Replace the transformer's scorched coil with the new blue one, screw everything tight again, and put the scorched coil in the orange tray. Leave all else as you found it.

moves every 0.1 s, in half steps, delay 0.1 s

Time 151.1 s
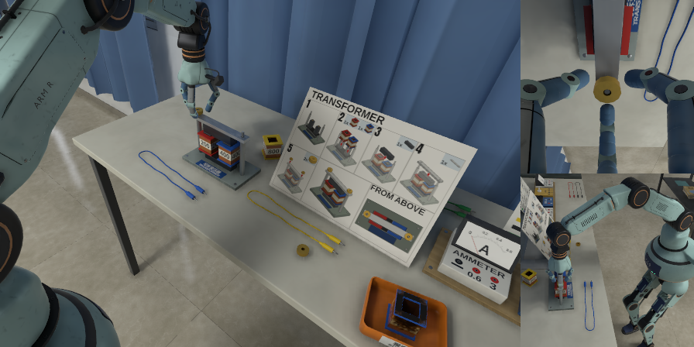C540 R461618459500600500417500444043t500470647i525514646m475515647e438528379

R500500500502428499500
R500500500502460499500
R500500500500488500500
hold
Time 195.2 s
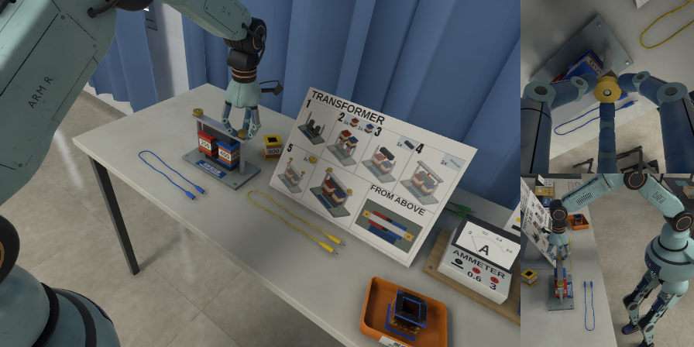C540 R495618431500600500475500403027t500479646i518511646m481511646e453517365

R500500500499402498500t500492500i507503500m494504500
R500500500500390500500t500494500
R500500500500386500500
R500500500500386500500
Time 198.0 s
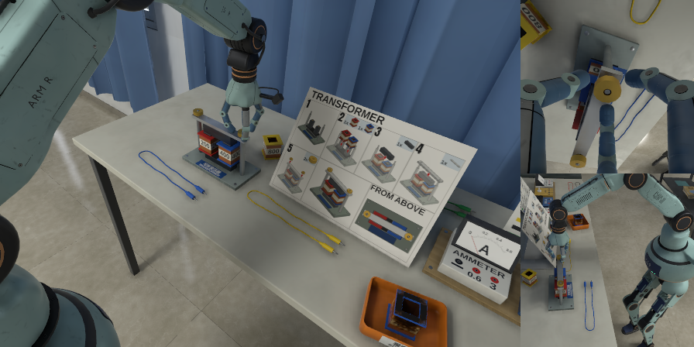C540 R495618431500600500425500434043t500471646i526515646m474514646e453517365

R500500500
hold
Rt500505500i495497500m505498500
R500500500501504502500t500511500i490494500m510495500
R500500500501508502500t500502500i499499500m501499500
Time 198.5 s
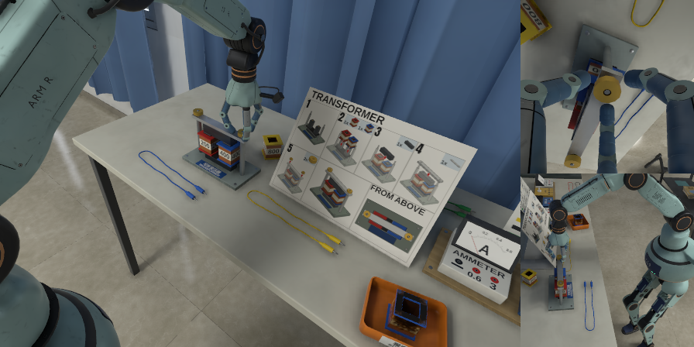C540 R495618431500600500426500432038t500473646i523514646m477514646e453517365

R500500500500514500500t500506498i492495497m508495497
R500500500500524500500t500501500i498499500m501499500
R500500500500550500500t500508498i491495497m509495497
R500500500500576500500t500512495i484492492m515491493
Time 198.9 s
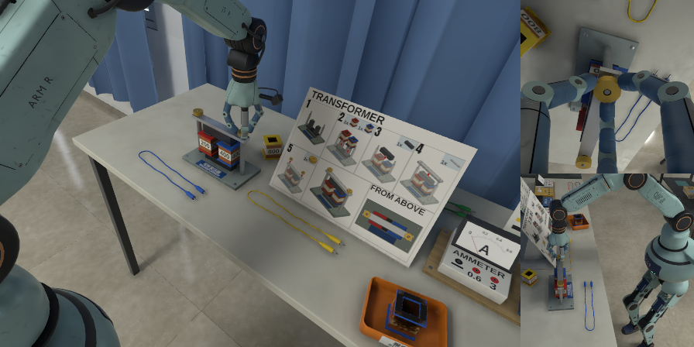C540 R495618431500600500417500445027t500478646i519510646m482511646e453517365

R500500500500596500500t500515493i480490489m519488489
R500500500500608500500
R500500500500612500500
R500500500501614502500
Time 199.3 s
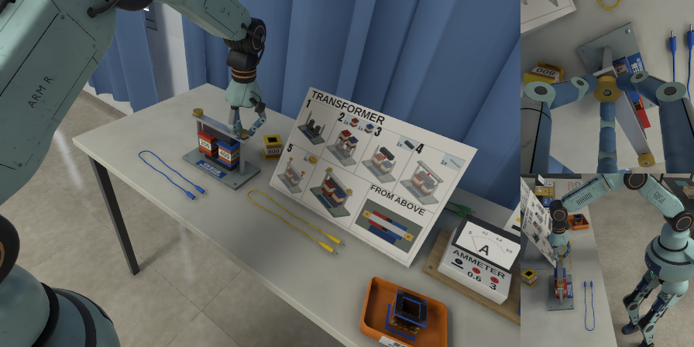C540 R495619431501600500401500515023t500480645i517509645m483510645e453517365

R500500500501614502500
R500500500499614503500m517489490
R500500500499612503500
R500500500500612500500
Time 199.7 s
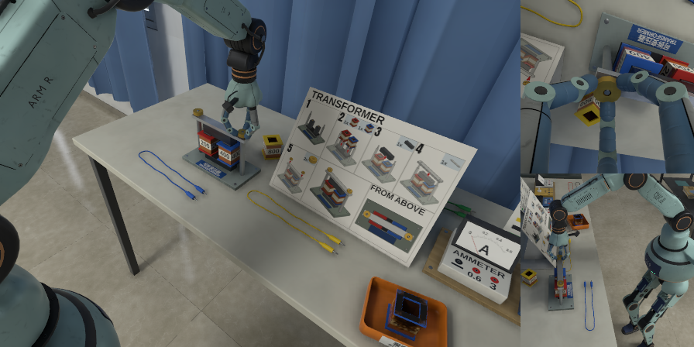C540 R495619431500600500446500584023t500480645i517509645m483510645e453517365

R500500500500614500500
R500500500501612502500
R500500500501614502500
R500500500500614500500
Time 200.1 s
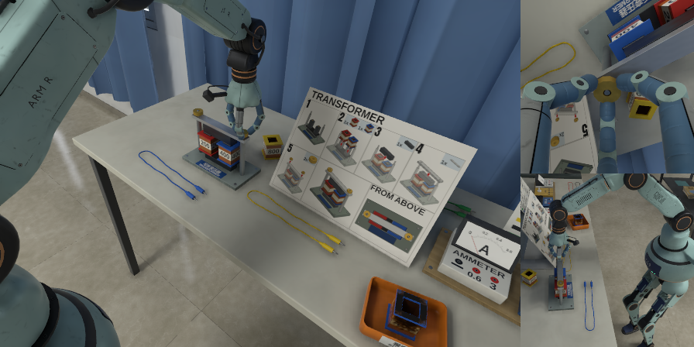C540 R495619431500600500528500596023t500480645i517509645m483510645e453517365

R500500500498614501500
R500500500501612502500
R500500500501612502500
R500500500500614500500
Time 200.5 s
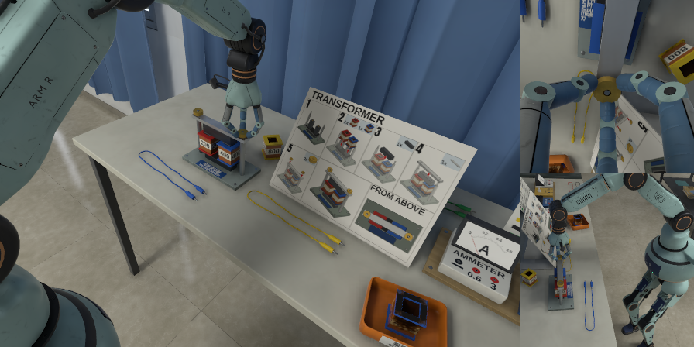C540 R495619431500600500591500542023t500480645i517509645m483510645e453517365

R500500500500614500500
R500500500500614500500i481492490m517488490
R500500500501612502500
R500500500501612502500
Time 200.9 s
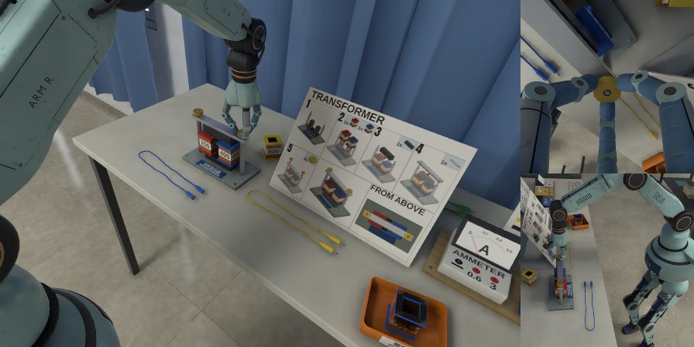C540 R495619431500600500591500459023t500480645i517509645m483510645e453517365

R500500500500614500500
R500500500500614500500
R500500500500614500500
R500500500500610500500
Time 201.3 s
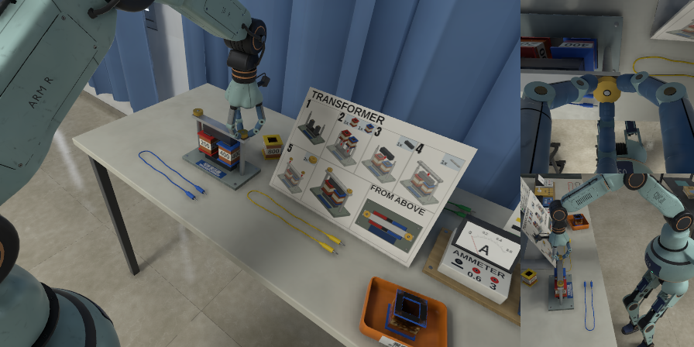C540 R495619431500600500530500404023t500480645i517510645m483510645e453517365

R500500500500594500500
R500500500500572500500
R500500500500540500500
Rt500512495i484493492m515490492
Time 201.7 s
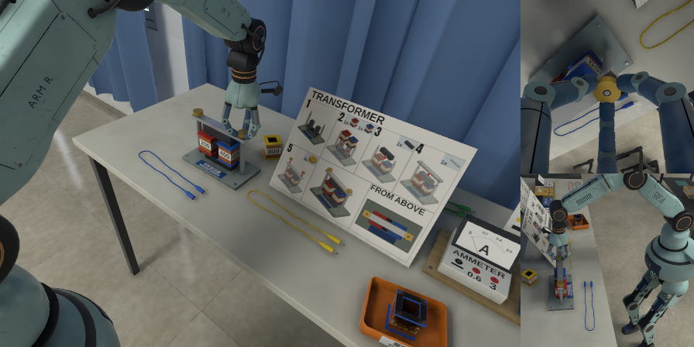C540 R495619431500600500466500406023t500480645i517510645m483510645e453517365

Rt500509496i487495494m512492494
hold
Rt500507497i490496495m509494495
R500500500500494500500t500502499i497498499m503498499
R500500500500482500500t500499500i501500500m499500500
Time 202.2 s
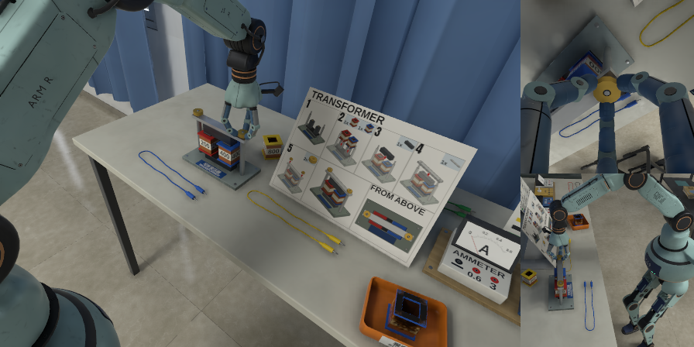C540 R495619431500600500466500406024t500480646i517510645m482510646e453517365

R500500500500454500500t500497500i503501500m498501500
R498500501500424500500t500495500i504502500m496503500
R500500500500402500500t500493500i507504500m494505500
R500500500500392500500
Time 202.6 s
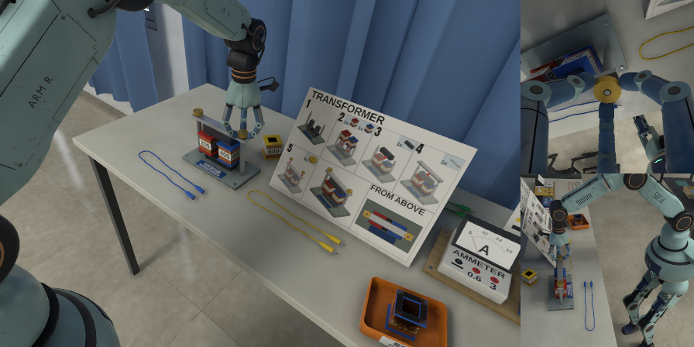C540 R495619431500600500508500400032t500475646i520512646m479511646e453517365

R500500500500386500500t500497501i504502501
R500500500500384500500
R500500500502388499500
R500500500502388499500
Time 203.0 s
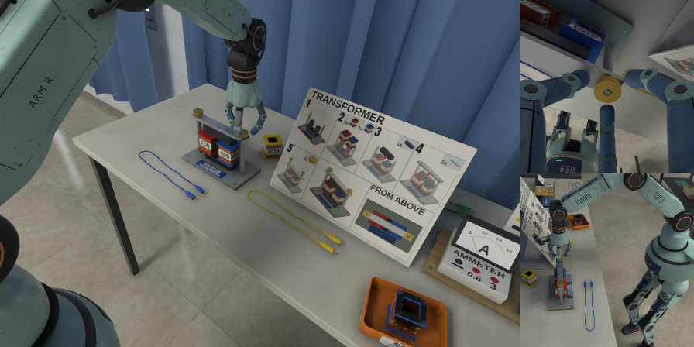C540 R495619431500600500580500441042t500471647i526515647m475515646e453517365

R500500500499386498500m500500501
R500500500499384498500
R500500500500386500500
R500500500500388500500
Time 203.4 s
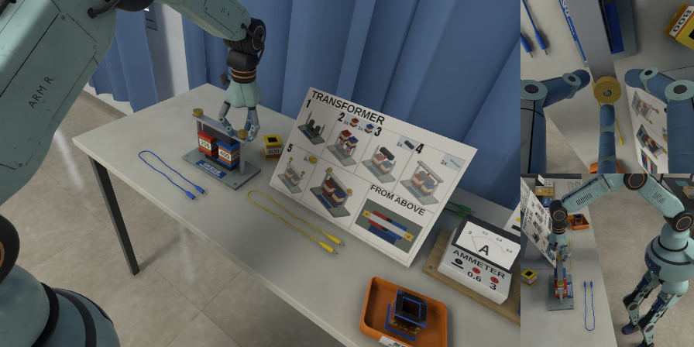C540 R495619431500600500598500522043t500471647i526515647m474515647e453517365

R500500500500386500500
R500500500500386500500
R500500500500386500500
R500500500500386500500
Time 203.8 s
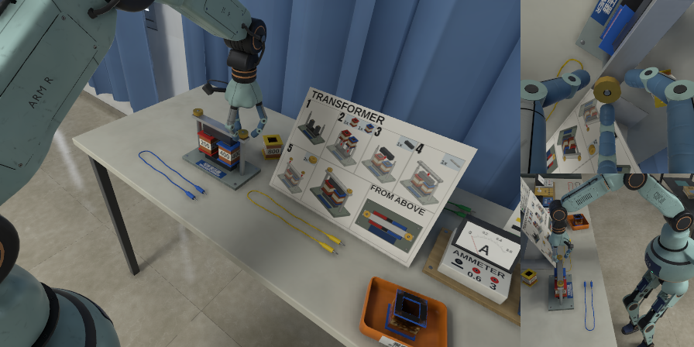C540 R495619431500600500547500588043t500471647i526515647m474515647e453517365

R500500500501386497500
R500500500501386497500
R500500500500388500500
R500500500500386500500
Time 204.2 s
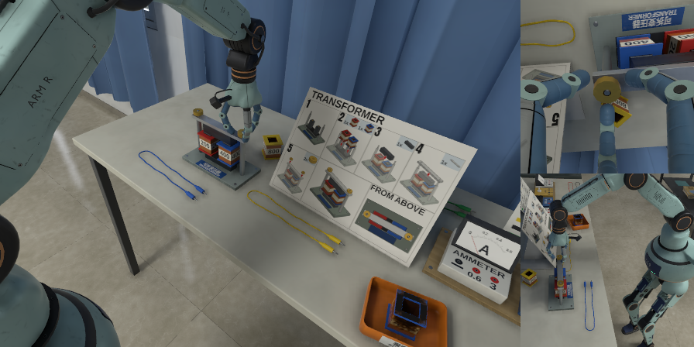C540 R495619431500600500464500593043t500471647i526515647m474515647e453517365

R500500500499386498500
R500500500499386498500
R500500500500386500500
R500500500500384500500
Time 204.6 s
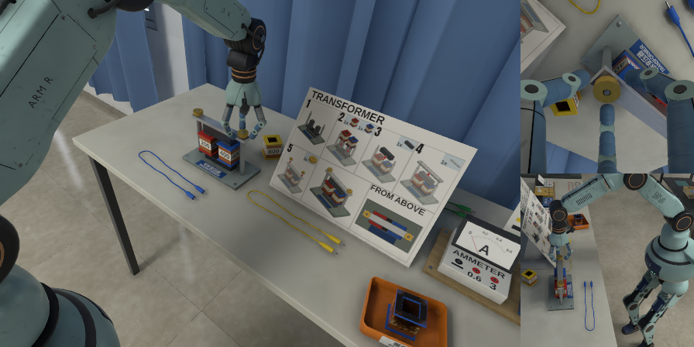C540 R495619431500600500403500523043t500471647i526515647m474515647e453517365

R500500500502386499500
R500500500502390499500
R500500500499406498500
R500500500499428498500
